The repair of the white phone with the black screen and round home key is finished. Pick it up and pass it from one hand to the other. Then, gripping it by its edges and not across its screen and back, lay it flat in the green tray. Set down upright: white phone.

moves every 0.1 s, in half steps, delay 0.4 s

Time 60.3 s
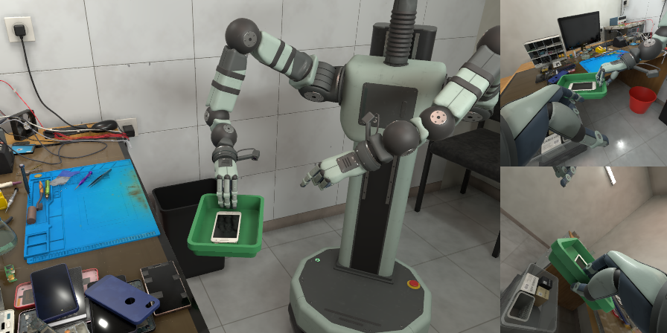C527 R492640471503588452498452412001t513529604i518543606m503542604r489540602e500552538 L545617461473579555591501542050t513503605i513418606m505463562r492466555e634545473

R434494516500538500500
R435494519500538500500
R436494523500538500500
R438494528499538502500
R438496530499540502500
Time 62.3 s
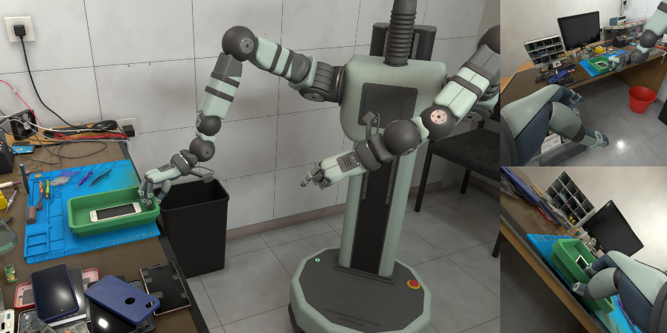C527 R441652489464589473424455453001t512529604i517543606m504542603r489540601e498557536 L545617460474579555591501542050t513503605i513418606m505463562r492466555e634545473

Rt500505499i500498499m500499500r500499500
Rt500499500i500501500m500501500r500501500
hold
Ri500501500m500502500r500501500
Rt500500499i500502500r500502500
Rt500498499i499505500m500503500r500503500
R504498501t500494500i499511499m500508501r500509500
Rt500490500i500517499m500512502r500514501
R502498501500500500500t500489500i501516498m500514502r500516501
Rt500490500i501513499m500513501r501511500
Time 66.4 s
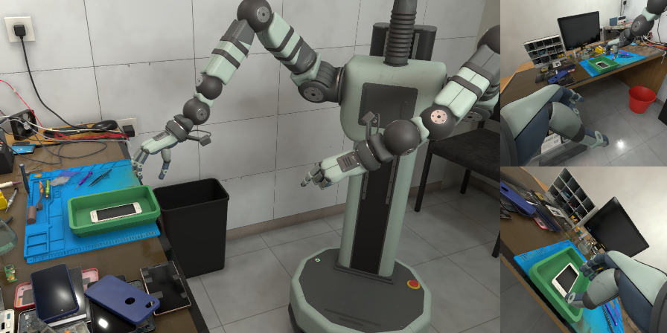C527 R443631490477596481419471449044t512511604i517568605m504567605r489568602e508540544 L545617461474579555591501542050t513503605i513418606m505463562r492466555e634545473

done
